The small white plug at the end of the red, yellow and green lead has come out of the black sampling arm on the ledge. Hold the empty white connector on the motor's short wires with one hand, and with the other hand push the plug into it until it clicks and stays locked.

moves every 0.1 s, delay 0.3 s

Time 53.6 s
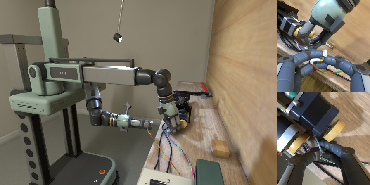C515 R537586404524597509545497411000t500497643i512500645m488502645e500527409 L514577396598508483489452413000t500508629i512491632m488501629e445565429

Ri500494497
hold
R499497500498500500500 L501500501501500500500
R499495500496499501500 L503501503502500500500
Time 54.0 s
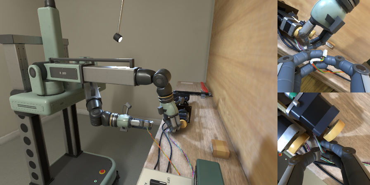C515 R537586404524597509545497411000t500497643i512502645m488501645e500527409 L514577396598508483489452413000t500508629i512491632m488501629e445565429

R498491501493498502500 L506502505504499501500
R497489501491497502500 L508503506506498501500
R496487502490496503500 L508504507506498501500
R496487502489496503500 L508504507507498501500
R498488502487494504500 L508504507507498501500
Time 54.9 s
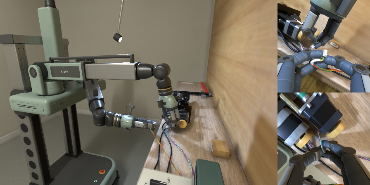C515 R536581404520598493551484416000t500497643i512502645m488501645e500522418 L518579399599511487493461408000t500508629i512491632m488501629e448565429

R500491503485490504500i500493497 L509504507507498501500
R499492502487492503500t500509496i500491496m500494497 L509504507507498501500
R499494502491494502500t500511494i500489495m500492496 L508503507506498501500
R499496501494497501500t500514493i500487494m500490495 L507503507505499501500
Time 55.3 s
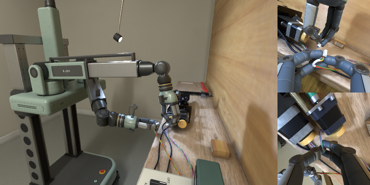C515 R536578404517596477562472427000t500497643i512502646m488501645e502521426 L521581402599513490495468405000t500508629i512491632m488502629e451566430

R499497500t500516491i500486493m500488494 L505502505504499501500
Rt500518489i500484491m500486493
Rt500519488i500483491m500485492 L501499502
hold
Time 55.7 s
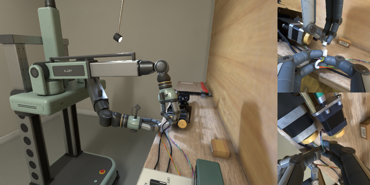C515 R536577405516593467568465436000t500497644i512501646m488501645e502521432 L524583404599515493497475403000t500509629i512491632m488502629e454566430

Ri500484491
hold
hold
hold
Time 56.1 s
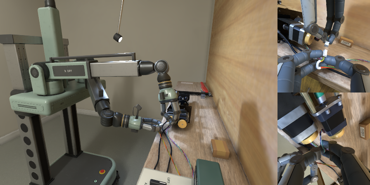C515 R536576405516592466568464436000t500497644i512500646m488501645e502521433 L525583405599516494498478403000t500509629i512491632m488502629e455566430

hold
hold
L498498501
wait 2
L500499500
L500499500
hold
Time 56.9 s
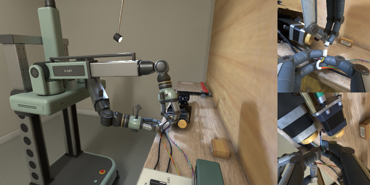C515 R536576405516592465568464436000t500497644i512500646m488501645e502521433 L525583405599516494498478403000t500509629i512491632m488501629e454566430

hold
hold
hold
hold
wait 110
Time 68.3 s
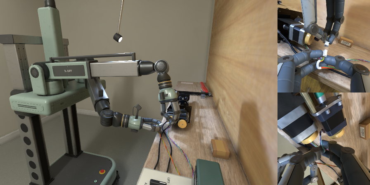C515 R536576405516592466568464436000t500497644i512500646m488501645e502521433 L525583405599516494498478403000t500509629i512491632m488501629e454566430

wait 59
R499498501502500502500 L500498501499501501500
R499498501503501503500 L501498501497503502500
R499499501503502504500 L502498502495505503500
R499499501503502504500 L503498502494507504500
R499500502504502505500 L503497502494507504500
R500500502504502505500 L504497502494508504500
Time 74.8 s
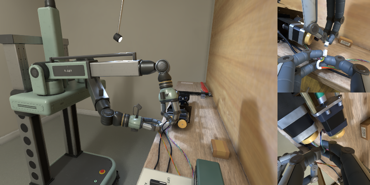C515 R536576405514593467569467436000t500497644i512500646m488501645e503521432 L525583405598517492496476403000t500509629i512491632m488502629e455566431

R500500502504502505500 L504497502494507504500
R500500502503501504500 L503498503494507504500
R500499502502501503500 L502498502495506503500
R500499501 L502498502496504502500
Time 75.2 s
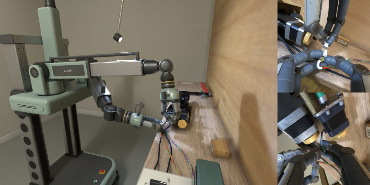C515 R536577405508595471569474433000t500497644i512500645m488501645e506520431 L526583405596521482489468406000t500509629i512491632m488502629e456563436

hold
L500499501499501501500
hold
hold
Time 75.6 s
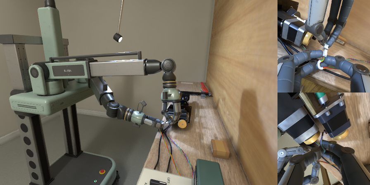C515 R536577405504596473569477431000t500497644i512500645m488501645e509519429 L527582405594523475485462409000t500509629i512491632m488502629e458562442

hold
hold
hold
hold
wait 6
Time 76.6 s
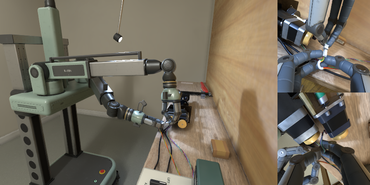C515 R536577405504596473569477431000t500497644i512500645m488501645e509519429 L527583405594524474484462409000t500508629i512491632m488502629e458561442

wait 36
L500498500
L501498500
L502497500
L502498500
L502498500
L502498500
L503498500
R500499501 L503498500
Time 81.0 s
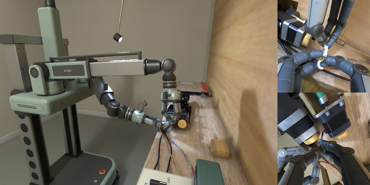C515 R536577405504596473569477431000t500497644i512500645m488501645e509519429 L528582405594524474484462409000t500508629i512491632m488502629e459561442

Rt500514492i500489494m500489495
Rt500508496i500494497m500494498
Rt500509495i500493496m500493497 Lt500493496
Rt500512494i500490495m500491496 Lt500491495i500510495m500504498
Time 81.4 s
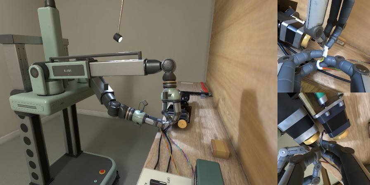C515 R536577405504596473569477431000t500497644i512500645m488501645e509519429 L528582405594524474484462409000t500508629i512491632m488502629e459561442

Rt500514493i500488494m500489495 Lt500490494i500511494m500505497
Rt500517490i500486492m500486493 Lt500488493i500513493m500506496
R499499501500500499500t500519488i500484491m500484492 L499500501500499500500t500490493i500512493m500505496
R500499501500501497500 L498500501500498500500t500494496i500509495m500502498
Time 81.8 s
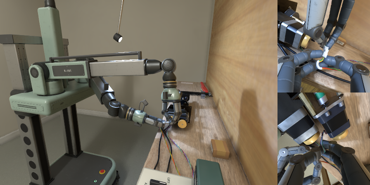C515 R536577406504596473569477431000t500497644i512501646m488501645e509519429 L529582405594524474484462409000t500508629i512491632m488502629e459561442

R500499501499502495500 L498500501500497501500t500495497i500509496m500501500
R500498501499504493500t500514492i500489494m500489495 L499500501500495501500
R500498501499505491500t500508496i500494497m500493497 L500500501500494501500m500501499
R500498501499505490500t500507496m500494497 L501501502500493501500
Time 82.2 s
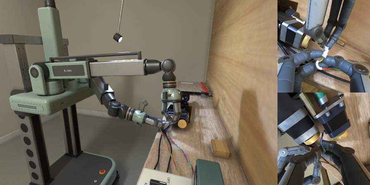C515 R536577406505596473569477431000t500498644i512500645m488502645e508520430 L529582405594524475485462409000t500507629i512491632m488503628e459561441

R500498500499504490500 L501501502500494502500
R500498500499504492500m500494498 L501500502500495501500
L501500501500497501500
R500499501 Lt500493496i500510495m500502499
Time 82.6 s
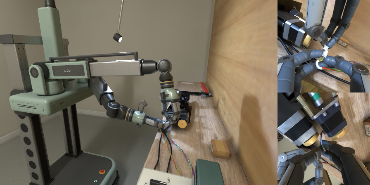C515 R536577406513595471562470428000t500497644i512501646m488501645e504520431 L528582405595525481492462408000t500507629i512491632m488502629e459561438

R500499501500500499500
Li500510494m500503498
hold
hold
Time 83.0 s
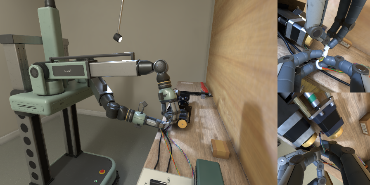C515 R536577406519594470557465426000t500497644i512501646m488501645e501521431 L529583406595526486496462408000t500507629i512491632m488502629e459561436

hold
hold
L501499501
hold
hold
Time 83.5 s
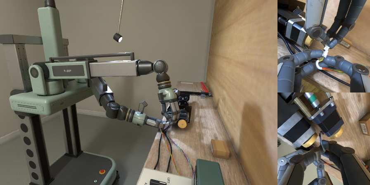C515 R536577406519593470557465426000t500497644i512501646m488501645e500521431 L529583406595526486497462408000t500507629i512491632m488502628e459561436

hold
hold
L499499501500500501500
L499500502501501502500
L499500502502502503500
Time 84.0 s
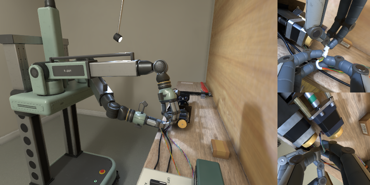C515 R536577406519593470557465426000t500497644i512501646m488501645e500521431 L529583406595526486496462408000t500507629i512491632m488502628e459561436

L500500502502503504500
L501500502502503504500
hold
L501499501501501502500
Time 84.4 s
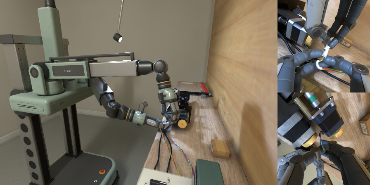C515 R536577406519593470557465426000t500497644i512501646m488501645e500521431 L529583406595528485496463407000t500507629i512491632m488502628e459560437

hold
hold
hold
hold
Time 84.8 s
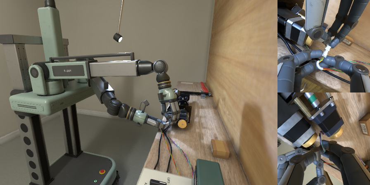C515 R536577406519593470557465426000t500497644i512501646m488501645e500521431 L529584406593532483495464407000t500507629i512491632m488502628e460558438

L501499500
hold
hold
L500498501
hold
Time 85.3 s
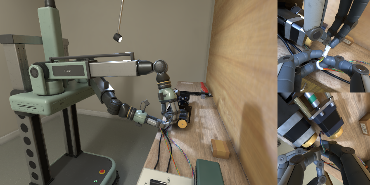C515 R536577406519593470557465426000t500497644i512501646m488501645e500521431 L529584406593532483495465407000t500507629i512491632m488502628e461558438

hold
hold
L499498501
hold
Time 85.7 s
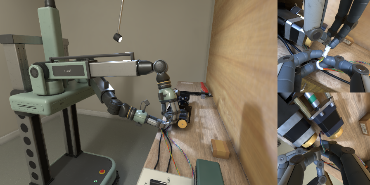C515 R536577406519593470557465426000t500497644i512501646m488501645e500521431 L530583406593532483495465407000t500507629i512491632m488502628e461558438

L499498502
L500498501
hold
hold
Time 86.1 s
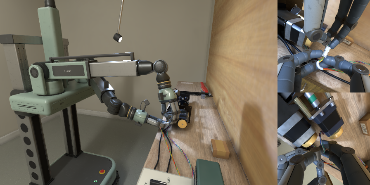C515 R536577406519593470557465426000t500497644i512501646m488501645e500521431 L529583406593532483495465407000t500507629i512491632m488502628e461558438

Lt500492495
hold
Li500511494m500503498
hold
Lt500491495m500504498
L500498501t500491494
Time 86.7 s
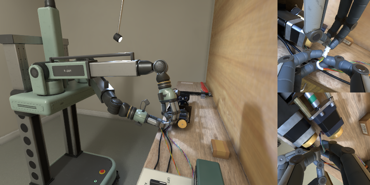C515 R536577406519593470557465426000t500496644i512500646m488501645e500521431 L529583406593532483495465407000t500507629i512491632m488502628e461557438

L501498501i500512493m500504497
hold
Lt500491494
L501498501
L501498500t500490494
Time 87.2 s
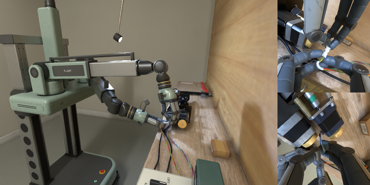C515 R536577406519593470557465426000t500496644i512500646m488501645e500521431 L530583406593532483495465407000t500507629i512491632m488503628e461557438

Li500513493
Rt500509495m500494497 L501498500m500504497
Rt500512494i500491495m500492496 Lt500490493i500513492
Rt500514492i500489494m500490495 L502498500t500489493i500514492m500505497
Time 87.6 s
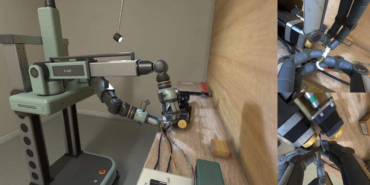C515 R536576406519593470557465426000t500497644i512500646m488501645e500521431 L530583406593532483495465407000t500507628i512491632m488503628e461557438

Rt500516491i500487493m500488494 Lt500488492i500515491m500506496
Rt500518490i500486492m500486493
Rt500520488i500484491m500485492 Lm500506496
hold
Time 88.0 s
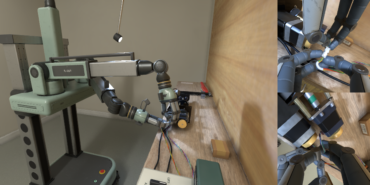C515 R536576406519593470557465426000t500497644i512500645m488501645e500521431 L530582406593532483495465407000t500506628i512491632m488503628e461557438

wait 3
L501498500499499500500
L501498500499498500500
L501498499499498500500
L501498500499498500500
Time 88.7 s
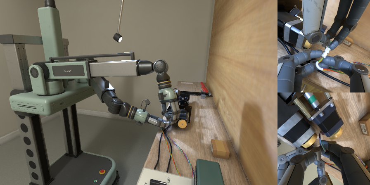C515 R536576406519593470557465426000t500498644i512499645m488501645e501521431 L530582406593532483495465407000t500506628i512491632m488504627e461557438

R498500501 L502498500
hold
hold
L502498500
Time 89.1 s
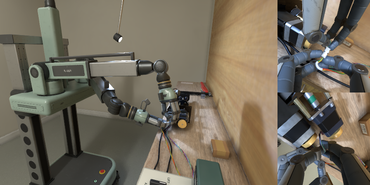C515 R536576406519593470557465426000t500498644i512499645m488502645e501521431 L530582406593532485497464407000t500506628i512491632m488504627e461557437

hold
hold
hold
hold
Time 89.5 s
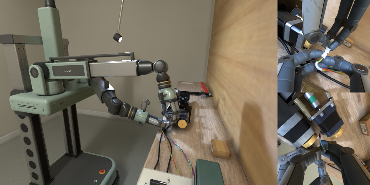C515 R536577406519593470557465426000t500498644i512499645m488502645e500521431 L531582406594532485498463407000t500506628i512491632m488504627e461557436

R498500501 L502497500
L502497499499498500500
L503497499499497500500
R497500501 L503497499499497500500
L503497499499497500500
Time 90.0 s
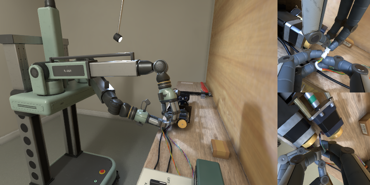C515 R536577406519593470557464426000t500498644i512499645m488502645e500521431 L531582406594532485498463407000t500506628i512491632m488504627e462557436

L503497499498496500500
hold
R497501501 L503497500
L503497500
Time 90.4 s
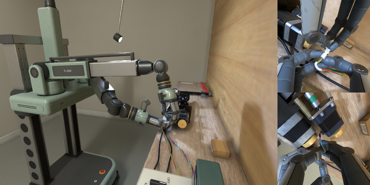C515 R536577406519593470557464426000t500498643i512499645m488502645e500521431 L531582405594532488501462407000t500505627i512491632m488504627e462557434

L504497500
R497501502
hold
hold
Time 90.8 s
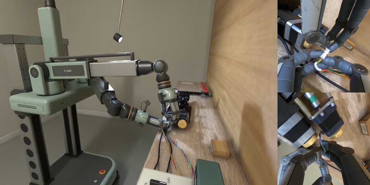C515 R536577406520593470557464426000t500498643i512500645m488502645e500521431 L531582405594532490504461408000t500505627i512491632m488504627e462557433

hold
R498500501 L502497500499499500500
L502497500499497500500
R499499500 L501497500499496501500
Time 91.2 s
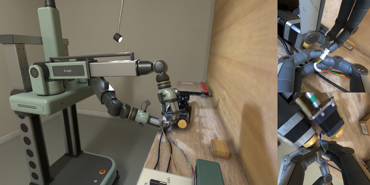C515 R536577406520593470557464426000t500499643i512500645m488502645e500521432 L531582405594531490504461408000t500505627i512490632m488504627e462557433

L501498501499496501500
R500499500 L500498501498497500500
L500499501498497500500
hold
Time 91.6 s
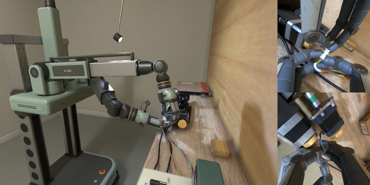C515 R536577406519593470557464426000t500498643i512500645m488502645e500521432 L531582405595532493507460409000t500505627i512490632m488504627e462557431

hold
hold
hold
Lt500494496i500511493m500500499
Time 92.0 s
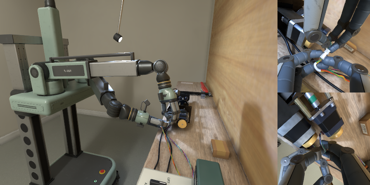C515 R536577406519593470557465426000t500498643i512499645m488502645e500521431 L531582405595532495510458410000t500505627i512491633m488504627e462557430

Lt500502500i500503496m500491502
Lt500508502i500497498m500489502
Lt500509503i500497498m500488503
Rt500516490i500487492m500486493 Lt500509503i500497498m500489503
Rt500511494i500491495m500490496 Lt500506502i500498499
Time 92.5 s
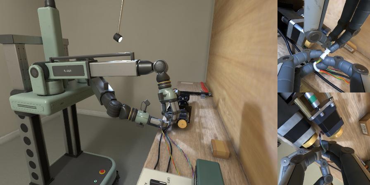C515 R536577406519593470557465426000t500498643i512499645m488502645e500521431 L531582405595532495510458410000t500506627i512490632m488500627e462557430

Rt500507497i500494498m500494498 Lt500501500i500499500
Ri500494497 Lm500497501
Rt500508496m500493497 L499499501
L499499502t500499500m500498500
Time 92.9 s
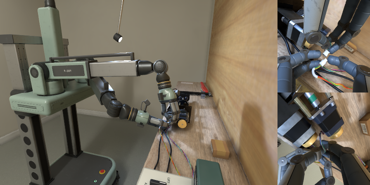C515 R536577406519593470557465426000t500498644i512500645m488502645e500521431 L531582405595532495510458410011t500516630i512487630m488489630e462557430

L498499503t500499500m500498500
L497499503
L495500503
L495500502
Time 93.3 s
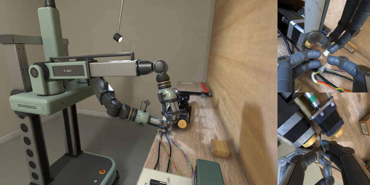C515 R536577406519593470557465426000t500498644i512501646m488502645e500521431 L531582406595532495510458410011t500515630i512487630m488487631e462557430

Ri500492496 L497500502m500501500
hold
hold
hold
